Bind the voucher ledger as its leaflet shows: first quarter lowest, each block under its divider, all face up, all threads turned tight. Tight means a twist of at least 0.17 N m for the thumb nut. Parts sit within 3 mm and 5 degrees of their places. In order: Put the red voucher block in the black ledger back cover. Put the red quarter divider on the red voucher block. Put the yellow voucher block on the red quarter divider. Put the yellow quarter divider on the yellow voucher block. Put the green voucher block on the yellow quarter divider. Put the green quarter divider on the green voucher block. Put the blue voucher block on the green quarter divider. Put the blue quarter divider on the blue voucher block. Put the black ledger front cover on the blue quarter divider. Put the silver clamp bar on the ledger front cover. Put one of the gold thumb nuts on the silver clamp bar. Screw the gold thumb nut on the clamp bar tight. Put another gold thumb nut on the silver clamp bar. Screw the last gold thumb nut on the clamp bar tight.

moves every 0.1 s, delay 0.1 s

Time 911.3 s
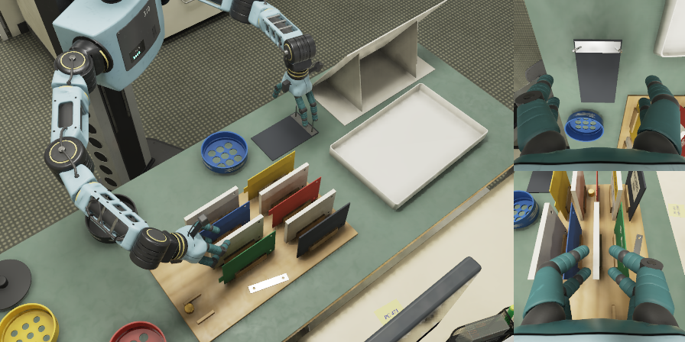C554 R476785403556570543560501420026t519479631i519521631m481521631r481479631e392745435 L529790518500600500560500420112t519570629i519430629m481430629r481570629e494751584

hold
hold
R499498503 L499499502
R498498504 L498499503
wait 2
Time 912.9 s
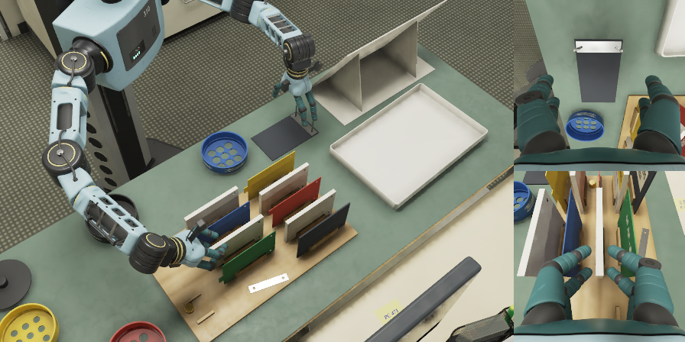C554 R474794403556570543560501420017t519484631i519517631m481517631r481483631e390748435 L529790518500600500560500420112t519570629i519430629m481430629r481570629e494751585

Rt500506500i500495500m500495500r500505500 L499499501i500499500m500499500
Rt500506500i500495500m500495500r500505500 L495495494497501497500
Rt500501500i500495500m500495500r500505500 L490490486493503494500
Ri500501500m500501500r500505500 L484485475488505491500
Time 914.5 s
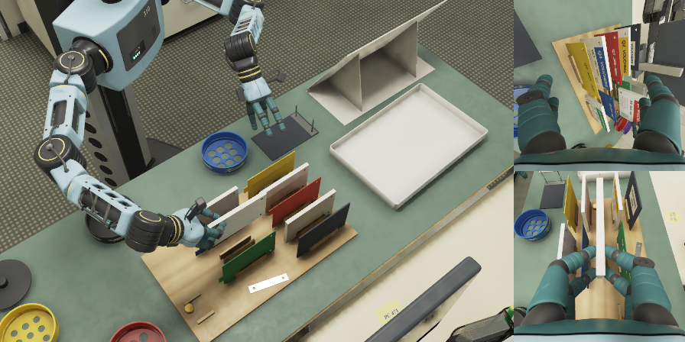C554 R477768411558567546555509417004t519492630i519512631m481511631r481491630e385741435 L506767477533571438523430432112t519570629i519429629m481429629r481570629e492755582

R521479572529514505500 L477479461481508486500
R518483564526513504500 L481481467483507488500
R513486552522511503500 L484484474486505490500
R508492533514507502500 L490490485491503494500
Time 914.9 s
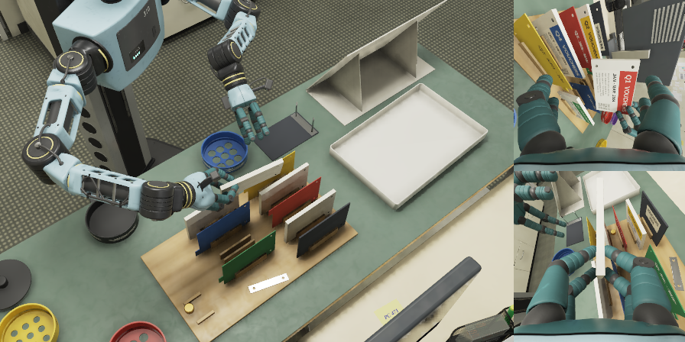C554 R484761435563554555539540417004t519492630i519512631m481511631r481491630e380741435 L498759462536550421505415448112t519570629i519429629m481429629r481570629e489757578

R504497517 L495496493
hold
hold
hold
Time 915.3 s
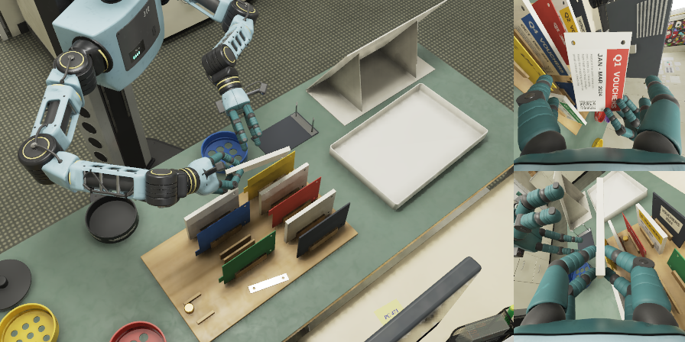C554 R486760439565551557536545418004t519492630i519512631m481511631r481491630e379742435 L497758460536546419502413452112t519570629i519429629m481429629r481570629e489758577

hold
L503503495
L506508488500500501500
L510512480
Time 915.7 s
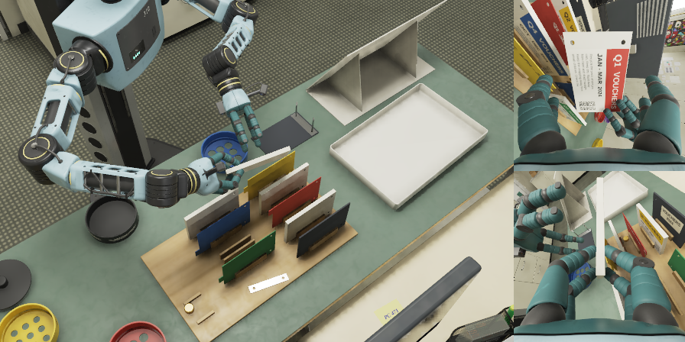C554 R486760439565551557536545418004t519492630i519512631m481511631r481491630e379742435 L498759458536546419502413452112t519570629i519429629m481429629r481570629e488758575

L511514477500500501500
R499499501501500499500 L509512479
Rt500527483i500459468 L507509484
L504505492
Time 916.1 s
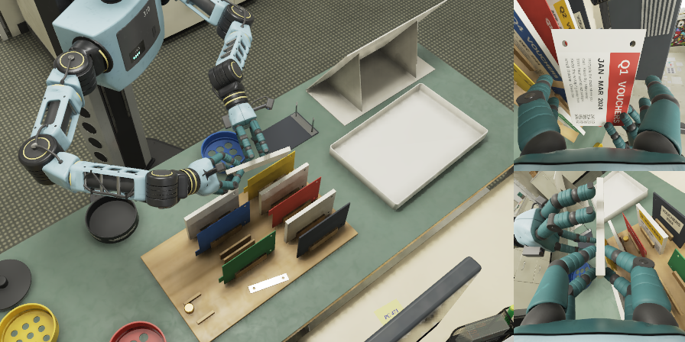C554 R486760438565550557536546419004t519492630i519512631m481511631r481491630e379742435 L501764450535547419503413451112t519570629i519429629m481429629r481570629e484757570

Lt500494502i500507502m500507502r500493502
Lt500487502i500513502m500513502r500487502
Li500512502m500512502
L499499501t500494501i500507501m500507501r500494501
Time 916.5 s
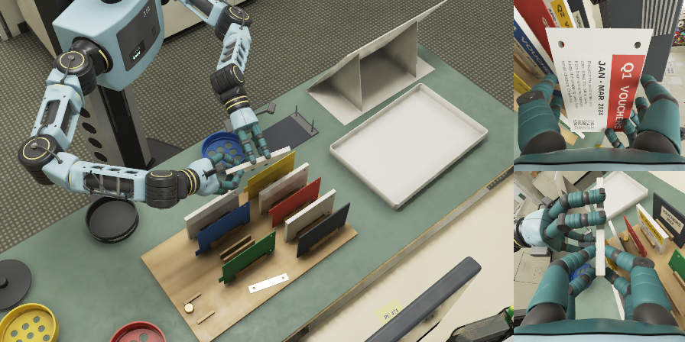C554 R486760439565550557536546419004t519491630i519512631m481511631r481491630e379742435 L502765449536546419503413451104t519559631i519439631m481439631r481560631e483757569

Li500502501m500502501
Lt500487503i500520504m500520504r500481504
Lt500475502i500539502m500539502r500462502
Lt500468501i500550498m500550498r500451498
R498498502499500500500t500521489i500467478m500468479r500530480 Lr500452497
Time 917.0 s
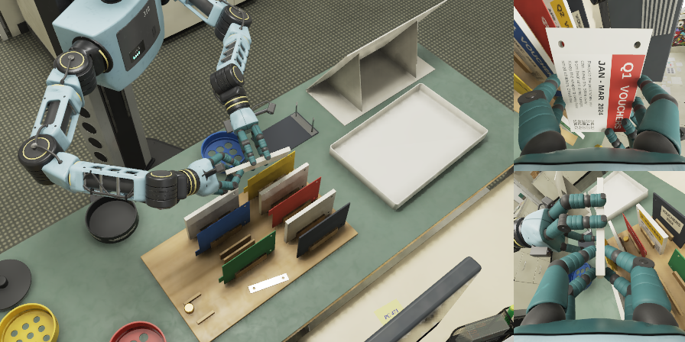C554 R486760438565550557536546419004t519491630i519512631m481511631r481491630e379742435 L502765449536546419503413451099t519556632i519441632m481441632r481557632e483757569

R493494497t500507497i500487495m500488495r500511495 Lt500471501i500547498m500547498r500455498
R487489491t500499500i500501500m500501500r500499500 Lt500472501i500545499m500545499r500457498
R480483484t500497500i500503500m500503500r500497500 L501500502500500500500t500474501i500543499m500543499r500459499
R477481479t500500499i500500499m500500499r500500499 L503501505501500501500i500542500m500542500r500460500
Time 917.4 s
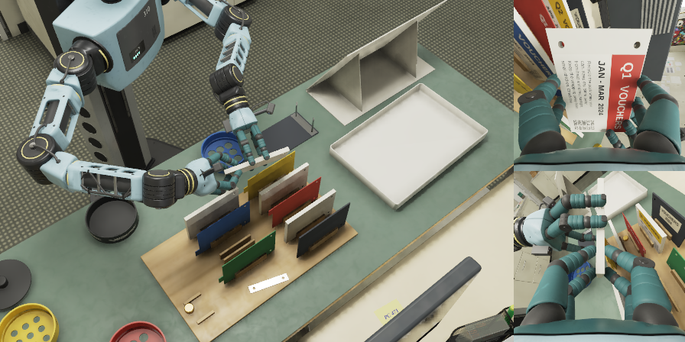C554 R481757435565551557536545418008t519489631i519514631m481513631r481489631e377741435 L502765449535546419503413452099t519557632i519441631m481442631r481557632e483757569

R490491482495497499500t500498500i500501500m500501500r500498500 L503504514505498503500t500475502i500540500m500540500r500462500
R509504487489494498500t500495500i500502500m500503500r500496500 L506508527510496507500t500476502i500539501m500539501r500463500
R533521496483490497500i500503500r500495501 L512515543517493512500t500477502i500538501m500538501r500464501
R550534504480489496500e551503501 L517519556522491516500i500537501m500537501r500465501
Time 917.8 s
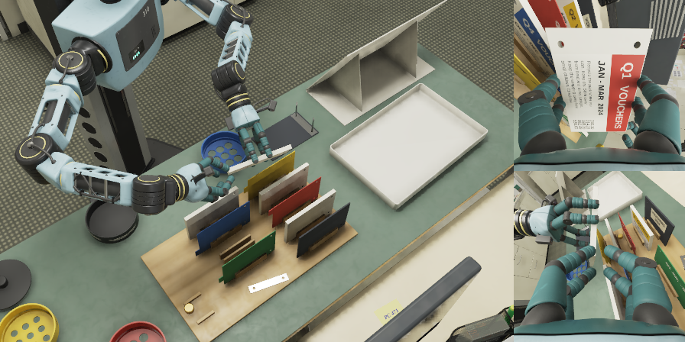C554 R485759430562556555543534417015t519485631i519516631m481516631r481485631e382741435 L505769459535559427513420441099t519557631i519441631m481441631r481557632e486757572

R560542510478488496500t500498500e558504506 L518522563525490518500t500478502r500466501
R562544512476488495500e562504510 L518523566526490519500
R561545512476488495500 L517524566527490520500
R556545511478490495500 L518524566528490520500i500536501m500536501
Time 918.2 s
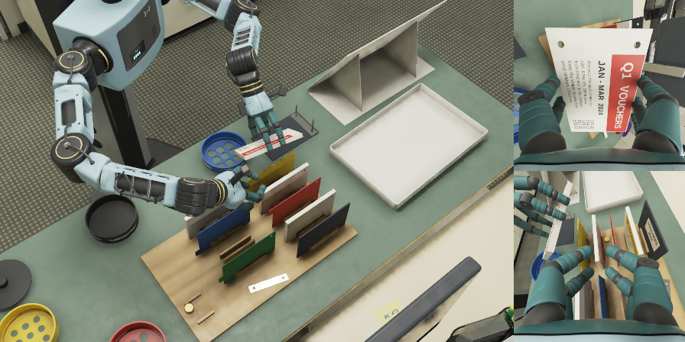C554 R504772432557565549555513418017t519484631i519517631m481516631r481484631e402742437 L511777478528581449533442426099t519557631i519441631m481441631r481557632e491755579

R539542509484493497500 L518524566528490520500
R521535505 L519524566528489519500
R507523503 L518525567528489519500
L517525563526490518500
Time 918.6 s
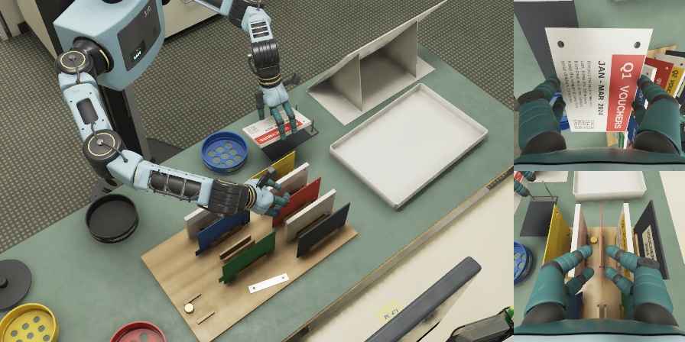C554 R514785434556570544561501421017t519483631i519517631m481516631r481484631e412746441 L517786500513597480552477418099t519557631i519441631m481441631r481557632e493753583

R499503502 L513527549520492515500
L508528532513495509500
L503524516
L500517507503499501500
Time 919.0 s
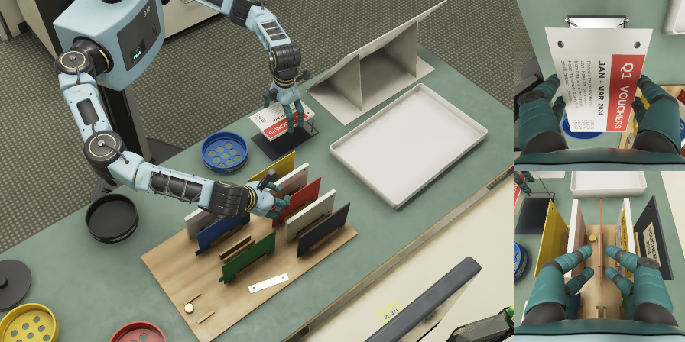C554 R514786434556571543561501420017t519483631i519517631m481516631r481484631e412746441 L521796514500600499559499419099t519557631i519441631m481441631r481557632e493755584

L499510503i500535501m500535501r500467501
L499506502
hold
hold
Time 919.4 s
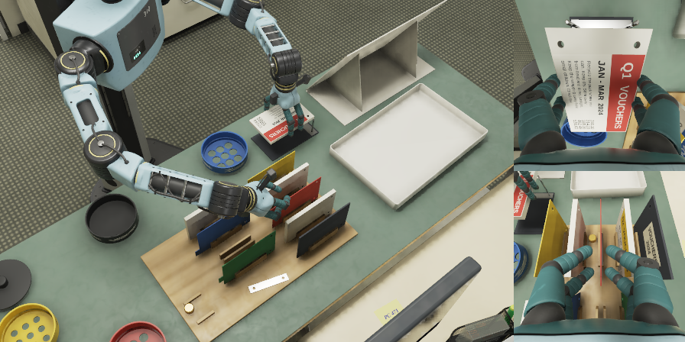C554 R514786434556571543561501420017t519483631i519517631m481516631r481484631e412746441 L521798514500600500559500420099t519557631i519441631m481441631r481557632e493756584

hold
hold
R499505501 L504499504
R500511501 L509500506
R500518501 L513501508
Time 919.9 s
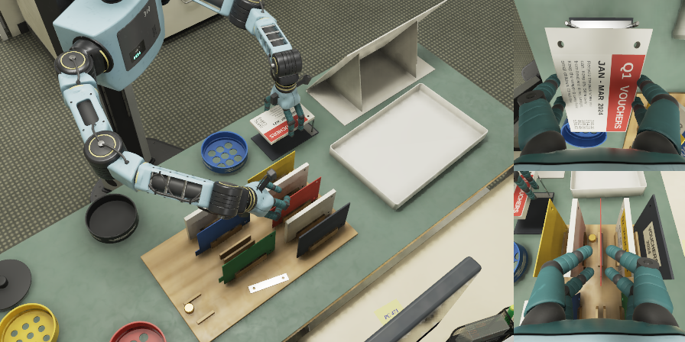C554 R514788434556570543561501420017t519483631i519517631m481516631r481484631e413747441 L522799514500600500559500419099t519557631i519441631m481441631r481557632e493756585

R500521502t500504500i500495500m500495500r500505500 L513502509499500501500
R499521502 L509504507
R499517501i500495500r500505500 L504507504
R498511501t500504500i500495500m500495500r500505500 L500509502
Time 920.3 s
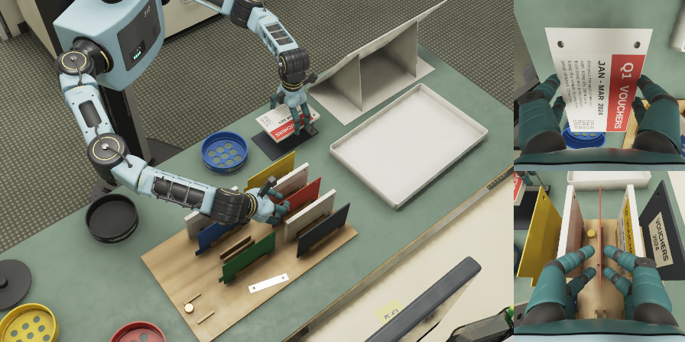C554 R514795434556570543561501421009t519487631i519512631m481512631r481488631e413750442 L526800516499600500559500419099t519557631i519441631m481441631r481557632e494756585

Rt500504500i500495500m500495500r500505500 L498511500
Rt500504500i500495500m500495500r500505500 L498516501
R499499502t500504500i500495500m500495500r500505500 L498521501
Rt500504501i500496500m500499500r500501500 L499527502
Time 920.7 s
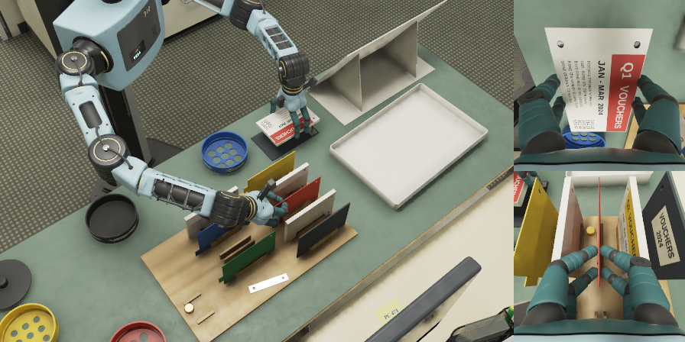C554 R514796434556570543561501420000t519491631i519508631m481508631r481492632e413751442 L526805516500600500559500420100t519557631i519441631m481441631r481557632e493758585

Rt500504498i500492496m500492496r500508496 L499531502500500500500
Rt500514492i500476486m500476486r500525485 L500528502t500479502i500534502m500534502r500469501
Rt500523484i500464472m500464473r500537472 L500521502
Rt500525482i500462468m500461468r500539467 L499512502
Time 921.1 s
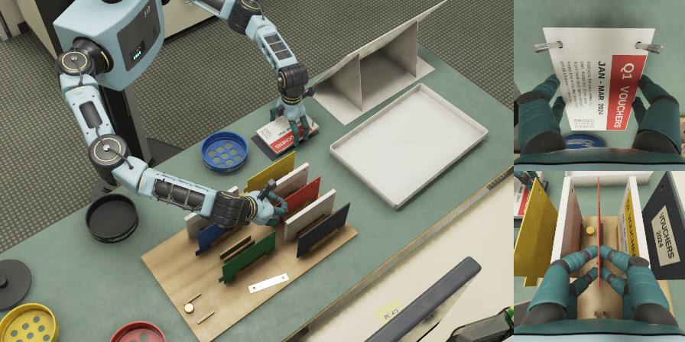C554 R514796434556571543561501420000t519494630i519506631m481506631r481494631e413751442 L526815516500600500559500420100t519557631i519441631m481441631r481557632e492761585

R499497502t500524483 Lt500484502i500525503m500525503r500477502
R499492502t500524484 Lt500495501i500508502m500508502r500492502
R499483502 L499497501t500501500i500499500m500499500r500501500
R499469501e501485499 L499487501t500503500i500497500m500497500r500503500
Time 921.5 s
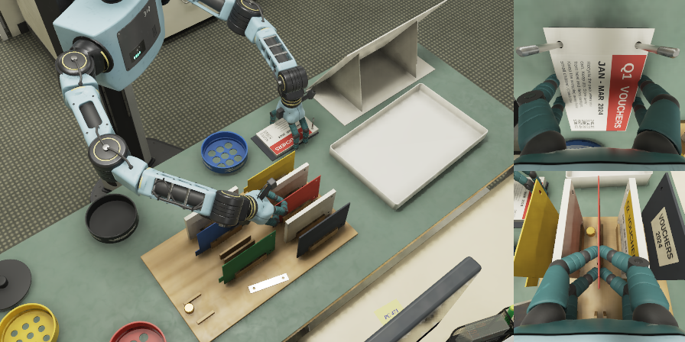C554 R514794434556571543561501420000t519494629i519505630m481506630r481495631e413750442 L526816516500600500559500420102t519558631i519440631m481440631r481559632e492762585

R498455501 L499473501t500505500i500495500m500496500r500504500
R496443502501501500500 L499455501t500512498i500490498m500490497r500511497e503485498
R490438504504502501500 L497443498498501499500t500506499i500495499m500495499r500506499
R476443505511506502500 L491439486493503495500t500506498i500495498m500494498r500507498
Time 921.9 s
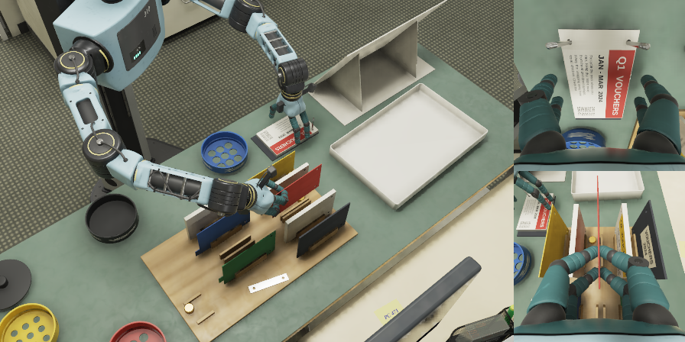C554 R513777434557570543560502420000t519494629i519505630m481506630r481495631e411743440 L526804516500600499559499419112t519568630i519432630m481433630r481567630e493758586

R459453507520510504500 L483442472486505490500
R444464508527514505500 L475449457480508485500r500503499
R437473509531516506500 L470454448475510481500
R442481509529515505500 L467459443472511480500r500501499
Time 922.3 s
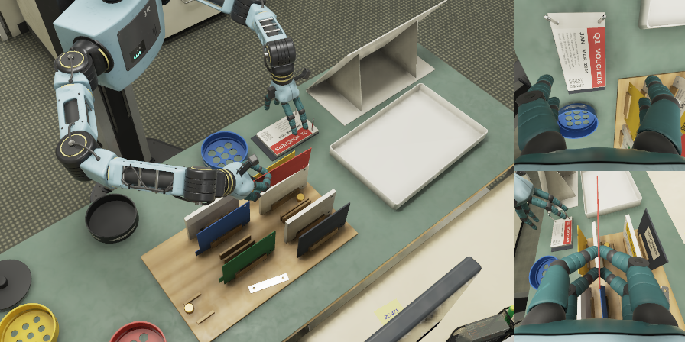C554 R498764436561560551546525415000t519494629i519505630m481506630r481495631e393742435 L519786503514597479551475418112t519570629i519430629m481430629r481570629e494754586

R453486509524511504500 L467461442471512479500e496507494
R472492507515506503500 L467462441471512480500
R487496504 L468462440471512479500
L468462440470512479500
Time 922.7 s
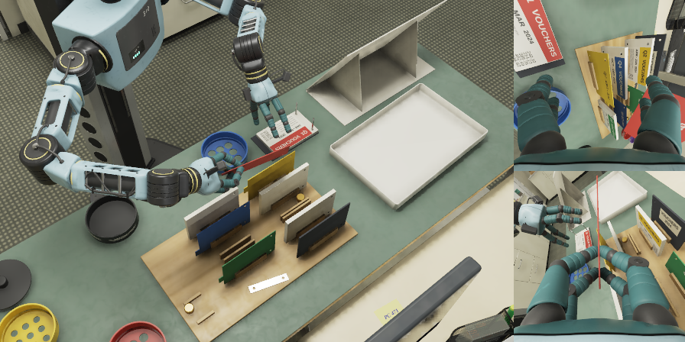C554 R486760439565551557536544418000t519494629i519505630m481506630r481495631e379742435 L508772482530579447530439427112t519570629i519430629m481430629r481571629e493756583

L469463442471512479500
R499499502501500500500 L472466450474511482500
L477472460479509485500
L485483476486505491500
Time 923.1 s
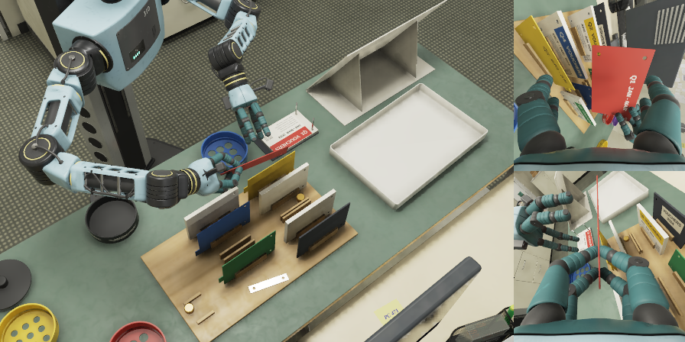C554 R486760439565550557536546419000t519494629i519505630m481506630r481495631e379742435 L499760463536552423506416446112t519570629i519430629m481430629r481571629e490757578

L493494489
L498500498
hold
hold
